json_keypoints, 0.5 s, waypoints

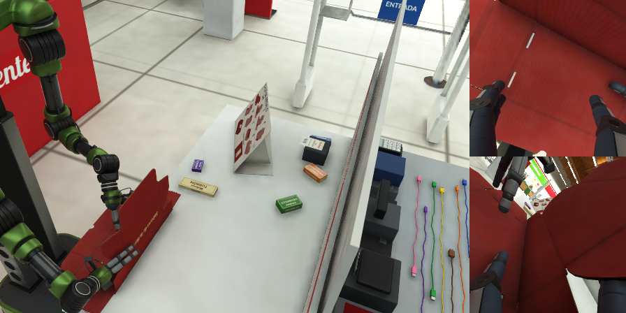R 560 -86 73, 27 96 0, 53 -15 83, 126, tips 0 -72 147, 12 74 146, -12 74 147. L 445 60 54, 28 4 -96, 37 -93 7, 126, tips 0 75 145, 12 -74 147, -12 -74 146. Base. Camera 1169 -736 1261, -26 72 -65, 92 38 6
{"right": {"points": [528.0, -201.4, 72.7, 521.1, -75.0, 12.0, 598.9, -96.6, 133.7], "thumb": [0.0, -71.8, 146.9], "index": [11.5, 74.1, 146.2], "middle": [-11.5, 74.2, 146.7]}, "left": {"points": [411.6, 55.3, 169.1, 472.0, -7.5, 58.9, 418.2, 128.0, 49.1], "thumb": [0.0, 75.1, 145.4], "index": [11.5, -73.6, 146.9], "middle": [-11.5, -73.8, 146.4]}, "base": [0.0, 0.0, 0.000]}

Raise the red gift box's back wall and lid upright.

{"right": {"points": [527.2, -201.6, 68.6, 522.5, -76.4, 5.1, 598.2, -96.2, 128.5], "thumb": [0.0, -94.0, 134.8], "index": [11.5, 74.1, 147.2], "middle": [-11.5, 73.2, 147.0]}, "left": {"points": [349.5, 67.7, 161.7, 398.6, -18.5, 62.1, 437.7, 122.2, 66.8], "thumb": [0.0, 74.7, 145.0], "index": [11.5, -73.4, 146.8], "middle": [-11.5, -73.7, 146.4]}, "base": [-0.1, -0.1, 0.000]}
